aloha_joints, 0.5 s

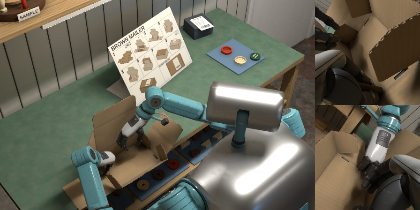R joints 66 2 -46 80 57 -81 -23, 537 64 871, 2 0 -100, 23 97 1, 35, tips 15 22 124, 21 72 125, 4 72 125. L joints 43 26 -19 92 61 -85 -65, 556 192 799, 25 5 -97, -10 99 3, 0, tips 15 -38 124, 20 -49 125, 4 -51 124. Torso joints 227. Base. Camera -410 734 2197, 55 -46 -69, -65 -76 -1
[0.751, 0.450, -0.336, 1.606, 1.061, -1.487, -1.137, 0.00, 0.015, -0.038, 0.124, 0.020, -0.049, 0.125, 0.004, -0.051, 0.124, 1.150, 0.043, -0.811, 1.390, 0.994, -1.412, -0.408, 0.37, 0.015, 0.022, 0.124, 0.021, 0.072, 0.125, 0.004, 0.072, 0.125, 0.227, 0.000, 0.000, 0.000]

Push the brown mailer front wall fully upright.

[0.748, 0.445, -0.344, 1.572, 1.053, -1.477, -1.155, 0.00, 0.019, -0.066, 0.111, 0.019, -0.030, 0.116, 0.005, -0.043, 0.120, 1.212, 0.079, -0.810, 1.614, 0.860, -1.540, 0.056, 0.37, 0.015, 0.022, 0.124, 0.021, 0.072, 0.125, 0.004, 0.072, 0.125, 0.226, 0.000, 0.000, 0.000]
